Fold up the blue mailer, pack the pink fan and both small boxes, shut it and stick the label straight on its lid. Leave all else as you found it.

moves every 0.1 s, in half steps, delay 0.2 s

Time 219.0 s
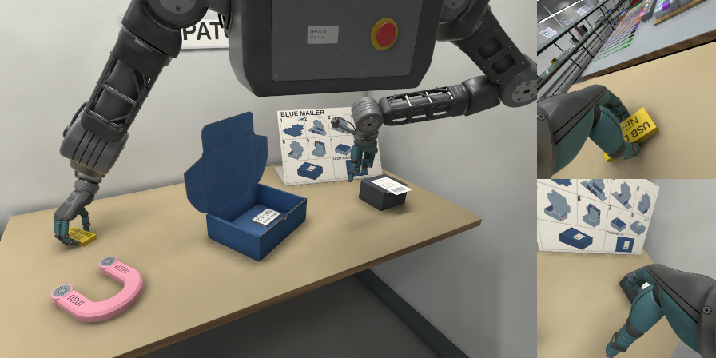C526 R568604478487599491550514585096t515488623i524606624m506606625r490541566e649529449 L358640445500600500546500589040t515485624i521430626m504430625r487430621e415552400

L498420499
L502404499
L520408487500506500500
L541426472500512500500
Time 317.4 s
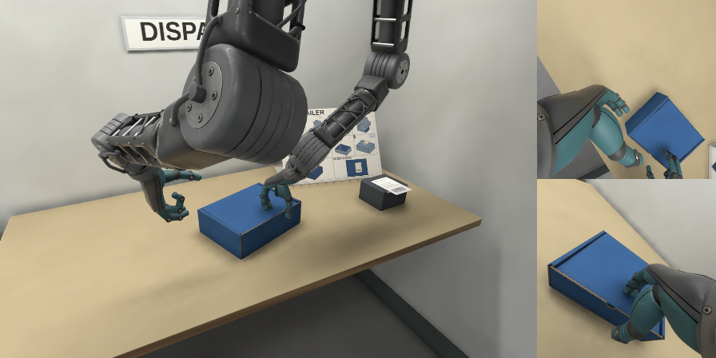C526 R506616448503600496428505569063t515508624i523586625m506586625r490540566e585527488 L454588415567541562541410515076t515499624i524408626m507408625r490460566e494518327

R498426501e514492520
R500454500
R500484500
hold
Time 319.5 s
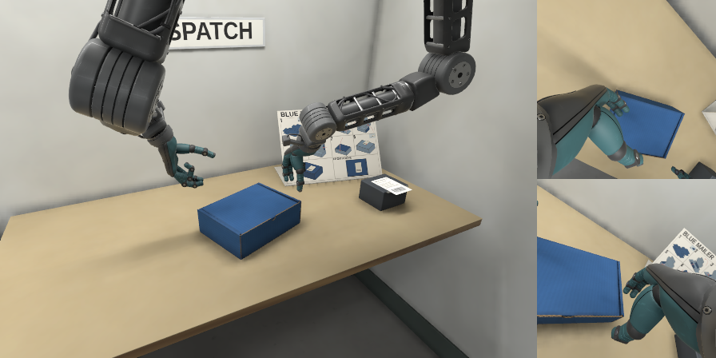C526 R520602459501600495473505596063t515508624i523586625m506586625r490540566e613525452 L458588456589541519543410492076t515499624i524408626m507408625r490460566e446518363

B499506449
B500505459
B500504469
B499503481
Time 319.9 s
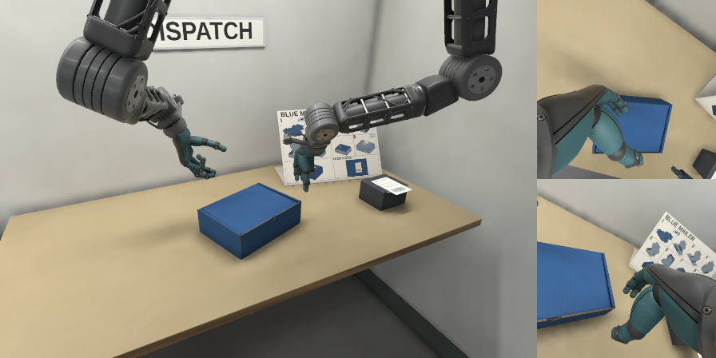C526 R526602459500600495490505599063t515508624i523586625m506586625r490540566e616525438 L464588468591541503541410485076t515499624i524408626m507408625r490460566e437518377

B499501492
hold
hold
hold
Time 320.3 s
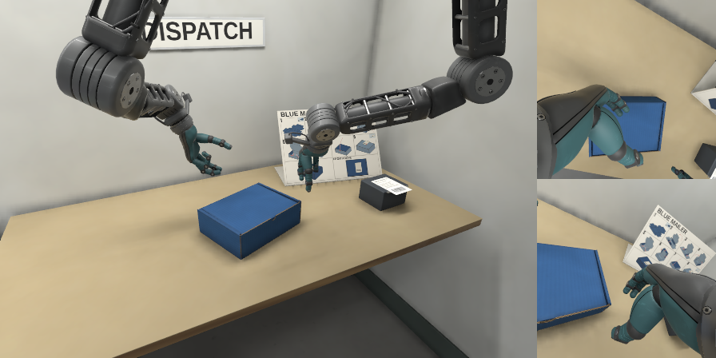C526 R527602459500600495495505600063t515508624i523586625m506586625r490540566e617525435 L466588471591541498540410483076t515499624i524408626m507408625r490460566e435518380

hold
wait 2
Rt500498501i499503501m500495499
Rt500492501i497510501m499479490
Rt500485500i494515500m499464472
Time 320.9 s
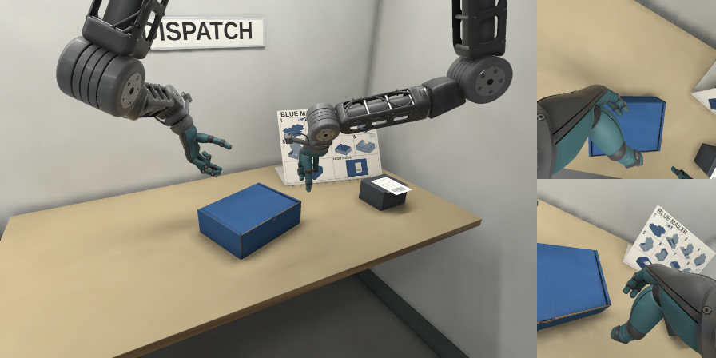C526 R527602459500600495495505600064t515507624i523587626m506585625r490540566e617525435 L466588471591541499541410483076t515499624i524408626m507408625r490460566e435518380

Rt500484498i494515497m500465460
Rt500489498i495509498m501480462
Rm501494481
Rm501499491
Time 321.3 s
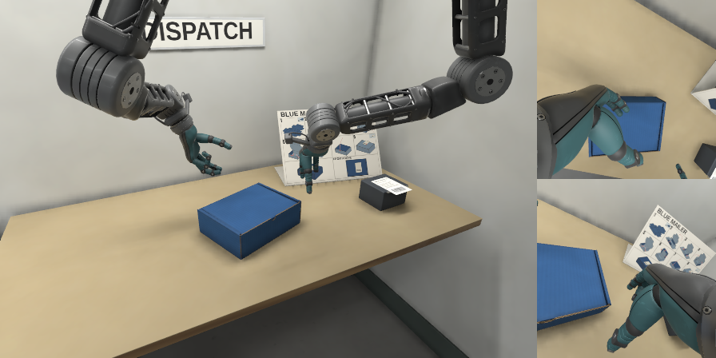C526 R527602459500600495495505600070t515489623i516605624m506544580r490540566e617525435 L466588471591541499540410483076t515499624i524408626m507408625r490460566e435518380

Rt500499500m500500496
Rm500500497
hold
hold
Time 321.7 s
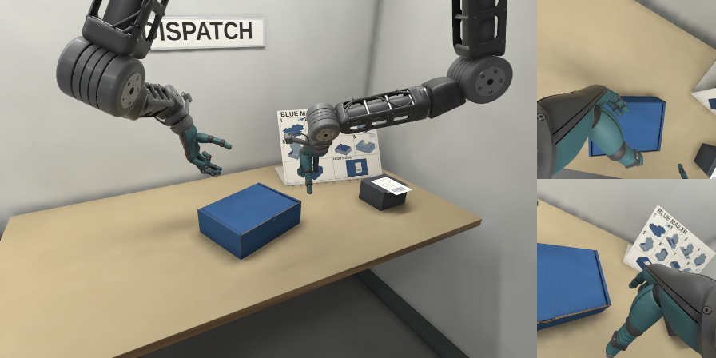C526 R527602459500600495495505600072t515488623i515605624m506544574r490540566e617525435 L466588471591541499540410483076t515499624i524408626m507408625r490460566e435518380

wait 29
R515500505495506503500t500504501i500496501
R534502511492514509500t500514502i500482502
R556502516487520514500t500514501
R566502518484524515500t500511500i500487500
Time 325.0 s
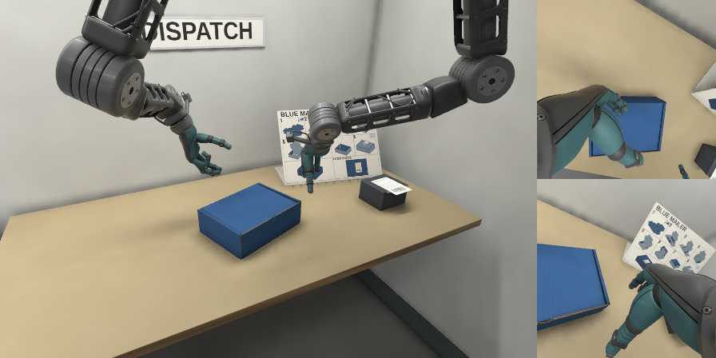C526 R531602461497600492500508600064t515492624i515599625m506544574r490540566e620524434 L466588471591541499541410483076t515499624i524408626m507408625r490460566e435518380

R571502521482526517500i500490500
R569504521482528517500i500489500e564464508
R571504521482528517500t500503498i500488500e561460511
R571504521484528517500t500510500i500488500e560458507
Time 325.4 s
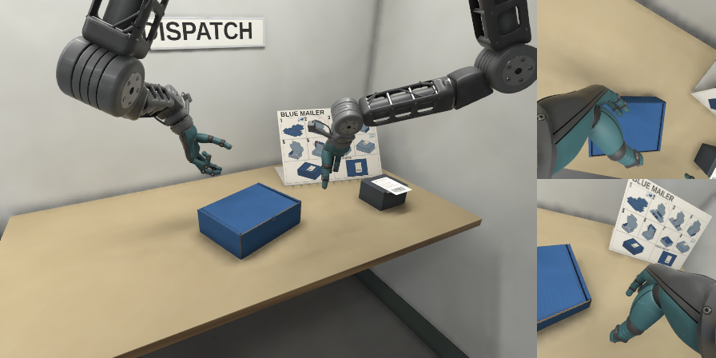C526 R545602464482597481517522596043t515504625i515581626m506544574r490540566e634517435 L466588471591541499540410483076t515499624i524408626m507408625r490460566e435518380

R571504521484526517500t500513500i500495500
R569504521482526517500t500512500i500496500
R569502521482528517500t500510500
R572504519482528517500t500501500i500495499
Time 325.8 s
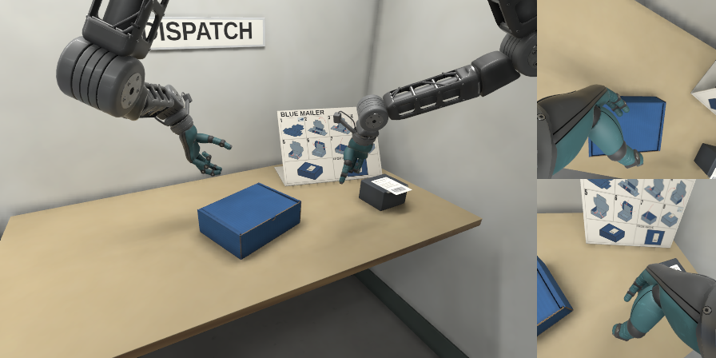C526 R561603469463589474534539586025t515517624i516571626m506544574r490540566e646508436 L466588471591541499540410483076t515499624i524408626m507408625r490460566e435518380

R572506517482526517500t501512498i501484496m500500498r500500498
R572504519482526517500t500504500i499500500m500500501r500499500
R570504519482526517500t500501500i500502501m500500501r500500501e535450520
R570506519484526517500t499499501i499508502m500500501r500500501e530452523
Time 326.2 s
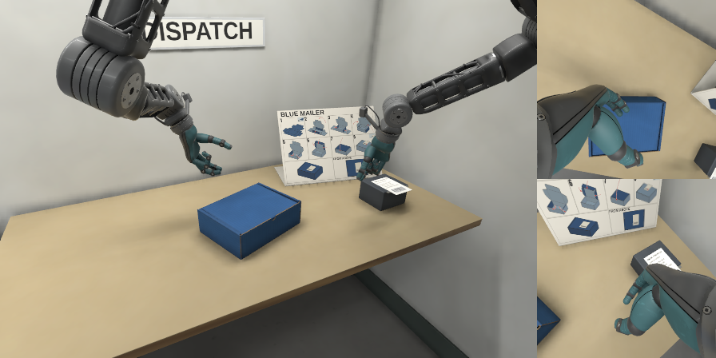C526 R574603473448581472543553573011t516526624i516561624m506544573r490540565e656497438 L466588471591541499540410483076t515499624i524408626m507408625r490460566e435518380

R569504521484528517500
R570504517482528517500
R570504517482526517500
R568506519482526517500
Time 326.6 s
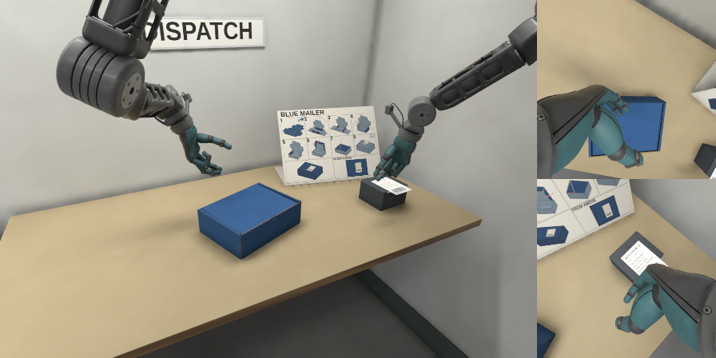C526 R591604477431568475549569553016t515524625i515568626m506544575r490540566e661487443 L466588471591541499540410483076t515499624i524408626m507408625r490460566e435518380

R562504515484524515500
R554504514485522513500
R551504511487520512500
R550504513487520512500e503496495
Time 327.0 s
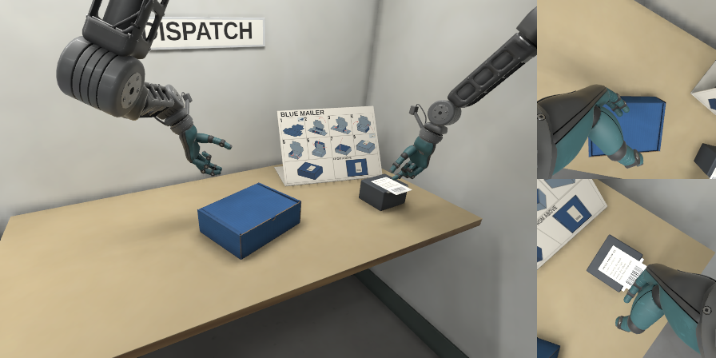C526 R602605481421558480548579538016t515525625i515569626m506544575r490540566e664481448 L466588471591541499540410483076t515499624i524408626m507408625r490460566e435518380

R549504510487520512500e503506478
R551504511484522515500e500512473
R560504515484524517500e497518475
R566510518484526517500
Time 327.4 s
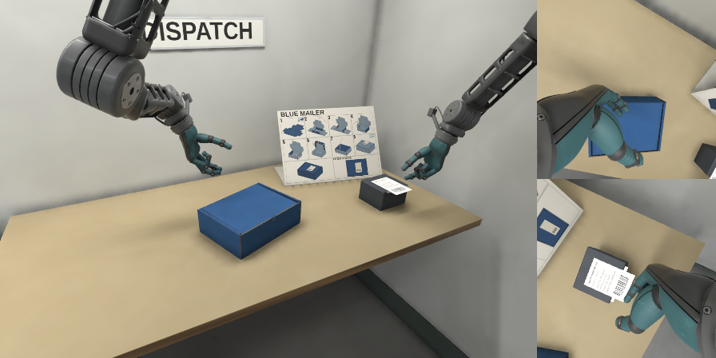C526 R613605484414549487546586522016t515525625i515569626m506544575r490540566e664481445 L466588471591541499541410483076t515499624i524408626m507408625r490460566e435518380

R566520516482526517500
R558538516484524515500
R543566511490518510500
R523578505494510507500
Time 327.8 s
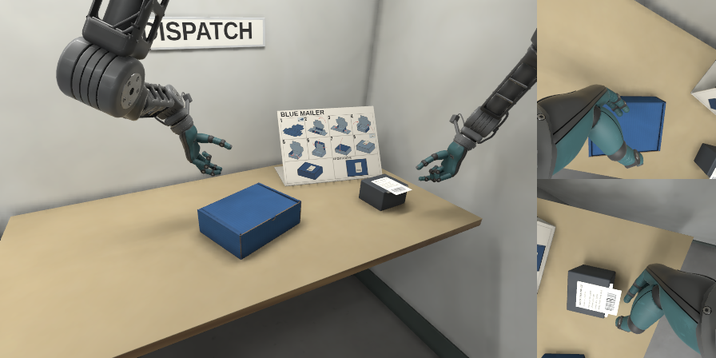C526 R627609488407537499537593503016t515525625i515569626m506544575r490540566e660490441 L466588471591541499540410483076t515499624i524408626m507408625r490460566e435518380

R508566502
R503542503
R504520501
hold
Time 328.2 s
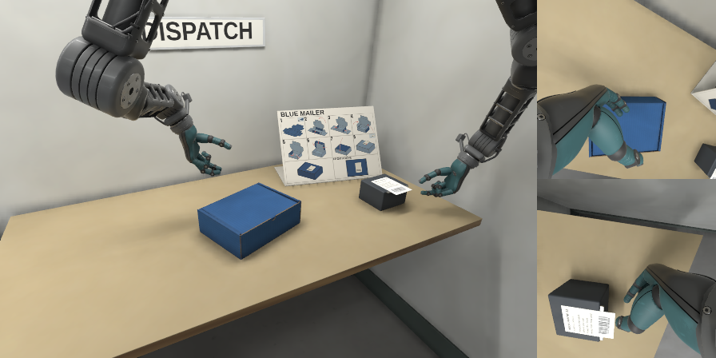C526 R630623489406533502533594500016t515525625i515569626m506544575r490540566e647506444 L466588471591541499541410483076t515499624i524408626m507408625r490460566e435518380

hold
hold
hold
R490500498
R480500498
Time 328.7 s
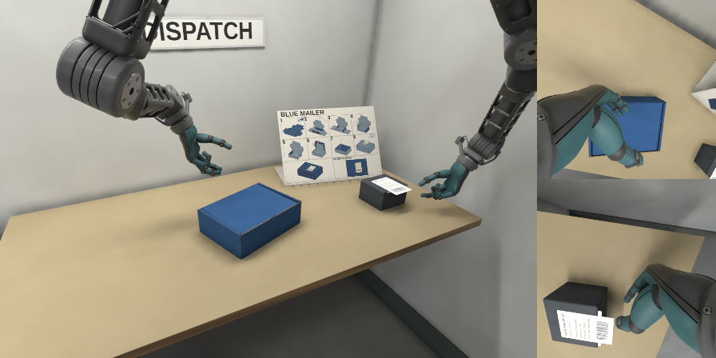C526 R630623489406534502534594500016t515525625i515569626m506544575r490540566e647506444 L466588471591541499540410483076t515499624i524408626m507408625r490460566e435518380

R470500498
R464498498
R461498500
R463500500
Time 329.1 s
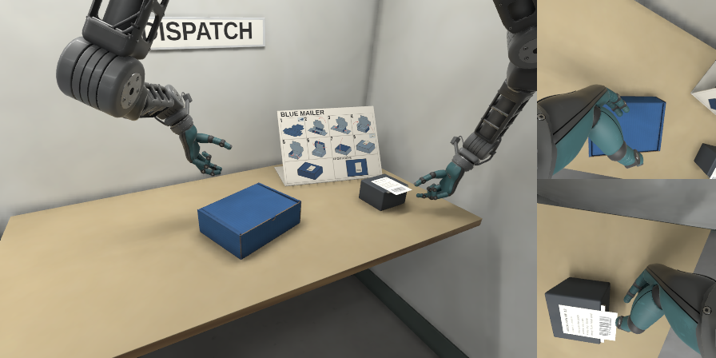C526 R624623488406534502534594500016t515525625i515569626m506544575r490540566e648505442 L466588471591541499540410483076t515499624i524408626m507408625r490460566e435518380

R469500500
R478500499
hold
R498500502
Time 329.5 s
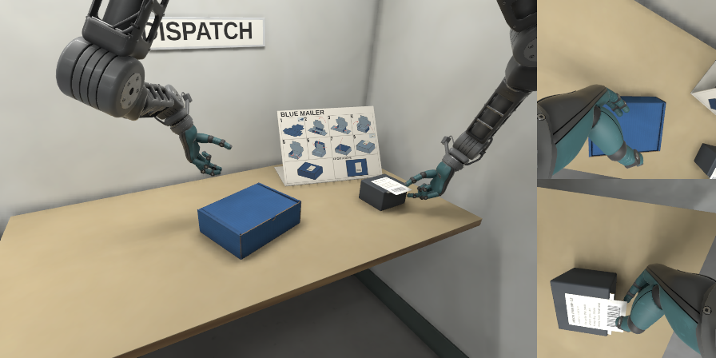C526 R617623488406534502534594500016t515525625i515569626m506544575r490540566e649505442 L466588471591541499540410483076t515499624i524408626m507408625r490460566e435518380

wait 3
Rt500507500i500494500
hold
Rt500507500i500493500
Rt500505500i500493500
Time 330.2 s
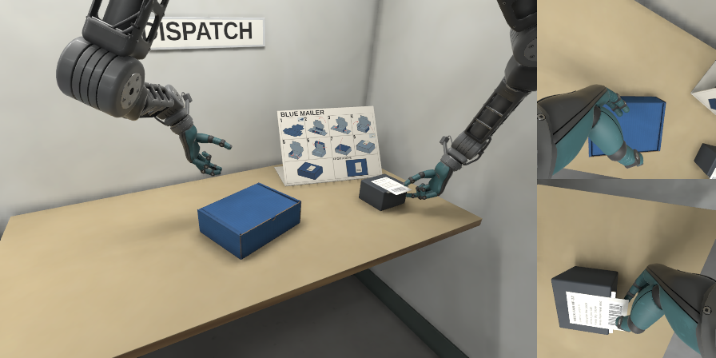C526 R617623489406534502534594500009t515529625i515565626m506543574r490540566e649505442 L466588471591541499540410483076t515499624i524408626m507408625r490460566e435518380

Rt500505500i501494500
Rt500505500i501493500
Rt500505500i501493500
Rt500505499i501494499
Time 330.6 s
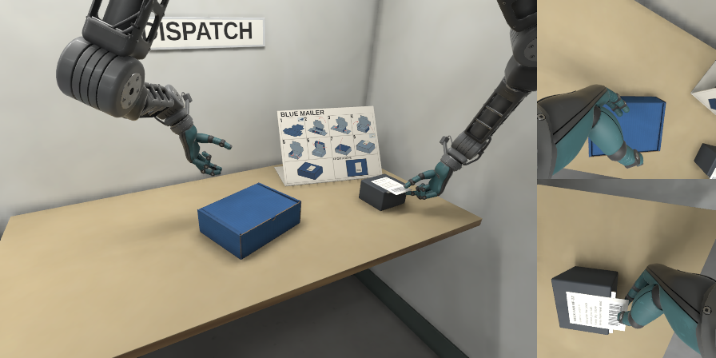C526 R617623489406534502534594500001t515535625i516558626m506543574r490540566e649505442 L466588471591541499540410483076t515499624i524408626m507408625r490460566e435518380

Rt500505500
Rt500501499
Rt501507497i501492497m500500499r500500499
Rt501513495i502485495m500500497r500500497
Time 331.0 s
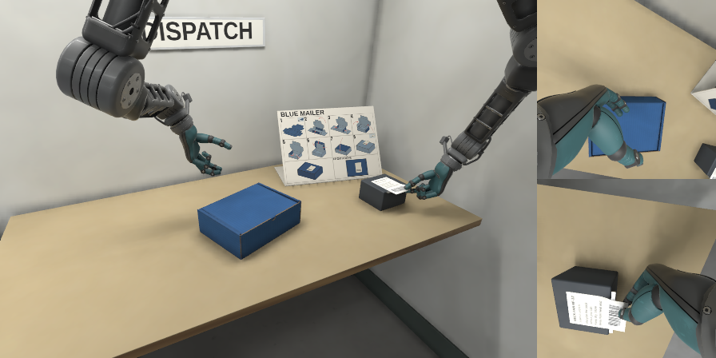C526 R617623489406534502534594500000t515539625i517553626m506543574r490540566e649505442 L466588471591541499541410483076t515499624i524408626m507408625r490460566e435518380

Rt502517494i503482493
Rm500500497r500500497
Rt502517494m500500497r500500497
R500496500m500500497r500500497
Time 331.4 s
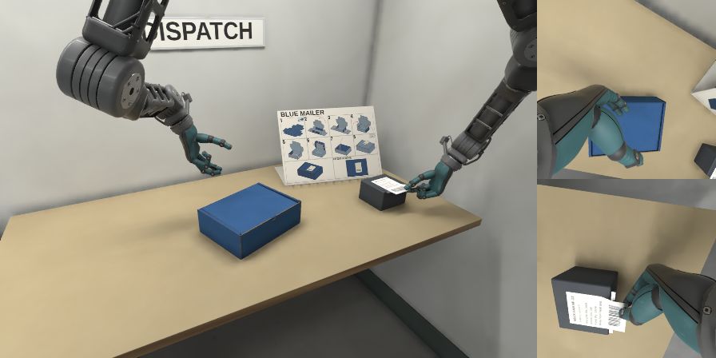C526 R617623488406534502534594500000t515540624i517550625m506544571r490540563e649505442 L466588471591541499541410483076t515499624i524408626m507408625r490460566e435518380

R500488500m500500497r500500497
R500478500m500500497r500501497e522474503
R500468500m500500497e528466504
R500464498
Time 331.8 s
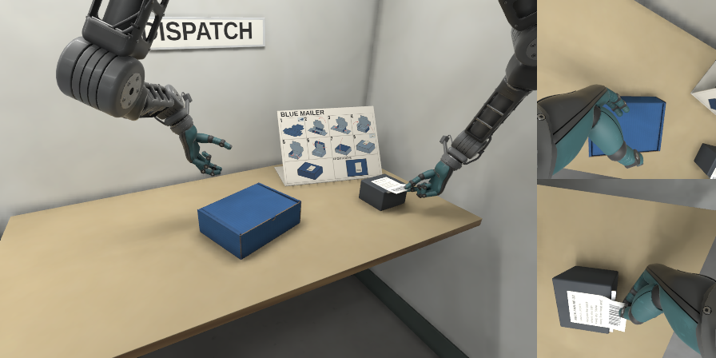C526 R617622489406534502534594500000t515540624i517550625m506544568r490540560e651502442 L466588471591541499540410483076t515499624i524408626m507408625r490460566e435518380

R500464498m500500497r500501498
R496452499498500500500 L501502496502506502500t500488500i500510500m500512500
R486428499 L501504486503518507500
R460428496496496501500m500501499r500501499 L502506480504526509500t500489500i500510500m500510500
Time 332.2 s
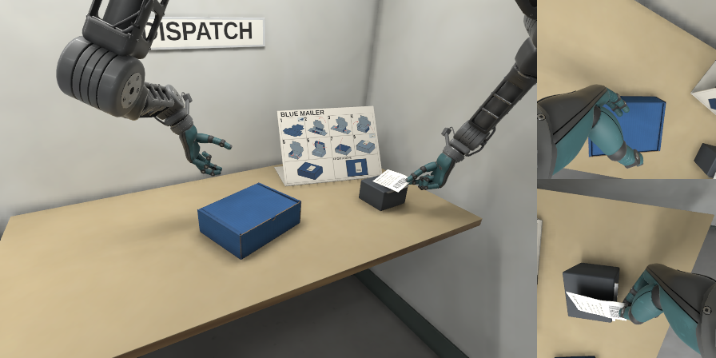C526 R617614489406534502534594499000t515540624i517550625m506544564r490542557e658493442 L466588470591541498541410482075t515498624i524408626m507408625r490460566e435518380

R426456492489494502500 L501508478504528511500t500497500i500504500
R401482493487494503500 L499508477504528511500t500499500m500502500
R398494490487492503500 L501508478504530511500t501489499i499506499m499507499r500500498
R398500490487492501500 L505508478504530511500t500497500i500503500m500502500r500500499
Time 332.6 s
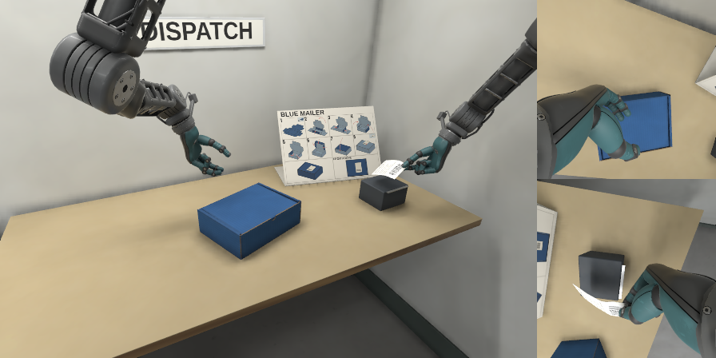C526 R602601487406534497534594494000t515540624i517550625m506545563r490543556e662485445 L466590465585549481543414471052t515487625i524420626m507420625r490460566e431516380

R397502492485492501500 L503506478504528511500t500501500i500499500m500499500
R396502490485492501500 L501508478504528509500i500497500r500500501
R398500490487492501500 L503508476504528509500
R398500490487492501500 L503508478506528511500
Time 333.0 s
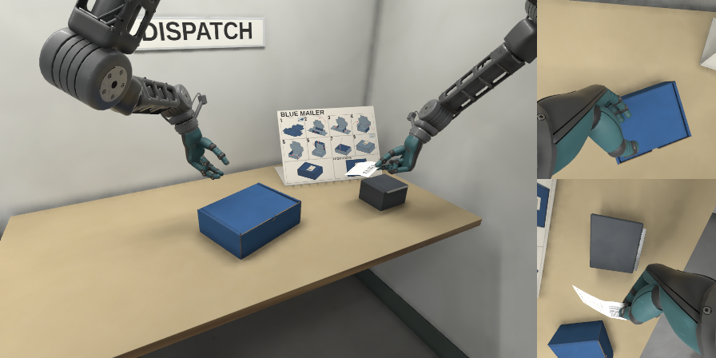C526 R583601485406532489533593488000t515540624i517550625m506545563r490543556e656492450 L467592460576556466542418460047t515483624i524422626m506422625r490460565e428514381

R398502490485492501500e455542529 L505508477506528511500
R398502490485492501500 L505508477504528509500
R397500492487492501500 L505508477504528509500
R396500488487492501500 L505508477504528511500
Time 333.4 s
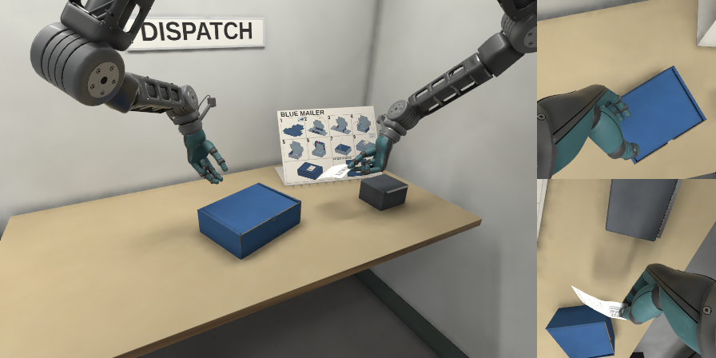C526 R560601482407530480533592480000t515540624i517550625m506545563r490543556e647502456 L467594454563563454538424448049t515485624i523421625m506421625r490460566e426512381

R398500490488494499500 L503508476504528511500
R398500488488494499500 L503508476504528511500
R399502485487492501500 L505508477504528511500
R402504473489494502500e430532520 L507508475504528511500
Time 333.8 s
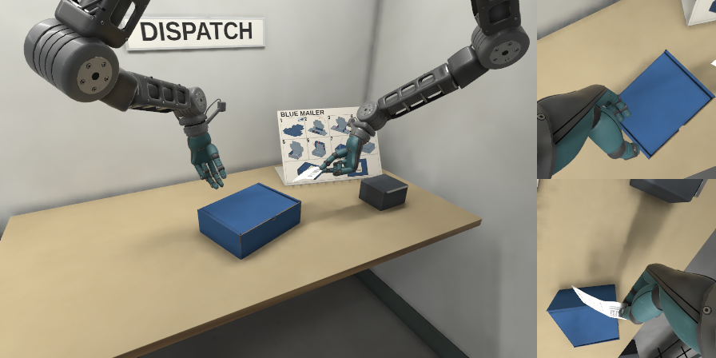C526 R535601479408526472534590473000t515540624i517550625m506545563r490543556e633511461 L467596448544569443531429437050t515485624i523421625m506421625r490460566e424511381

R406504461492496500500 L505508477504530509500
R415504447 L503508474504528509500
R422504434498498500500 L503508474504528511500
R436504435 L507508477504526509500
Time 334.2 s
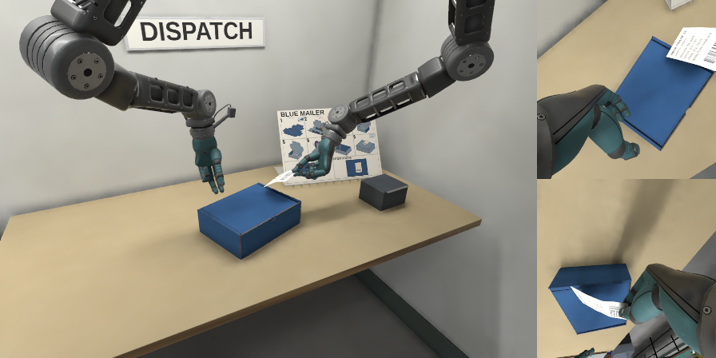C526 R514602471409524467535588468000t515540624i517550625m506545563r490543556e619518463 L468598443526574438522433429050t515485624i523421625m506421625r490460566e422510380

R453502451 L503506484503518507500
R473502472 L502502490501510504500
R490500490
R498500498
